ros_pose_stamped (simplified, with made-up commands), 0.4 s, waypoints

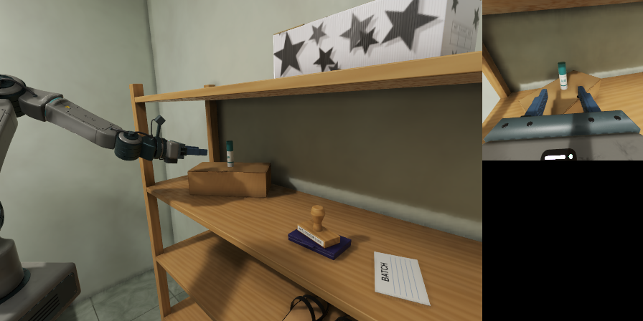R 496 -369 168, 60 -77 -21, -79 -61 0, 60. Camera -343 -581 321, 97 8 -22, 7 -100 -4
pose: {position: {x: 0.4958, y: -0.3691, z: 0.1678}, orientation: {x: 0.697, y: -0.342, z: 0.566, w: 0.276}}
gripper: {position: 0.0599}

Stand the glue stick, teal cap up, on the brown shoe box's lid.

pose: {position: {x: 0.4856, y: -0.3571, z: 0.1684}, orientation: {x: 0.697, y: -0.343, z: 0.566, w: 0.277}}
